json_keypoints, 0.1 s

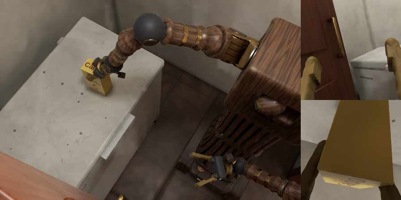R 277 -703 1018, 3 -57 -82, 100 5 0, 63. L 408 -128 987, 60 -71 37, -77 -64 0, 100. Camera 665 -163 2186, -32 -21 -93, -53 85 -1
{"right": {"points": [273.7, -634.1, 1116.7, 235.5, -704.9, 1018.4, 318.8, -700.6, 1018.3]}, "left": {"points": [336.2, -42.3, 943.0, 362.0, -166.2, 987.6, 453.9, -89.0, 987.4]}}

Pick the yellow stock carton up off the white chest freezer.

{"right": {"points": [282.8, -604.5, 1129.2, 250.1, -676.9, 1031.1, 328.3, -669.9, 1031.3]}, "left": {"points": [336.2, -41.7, 943.2, 362.0, -165.6, 987.8, 453.9, -88.4, 987.6]}}
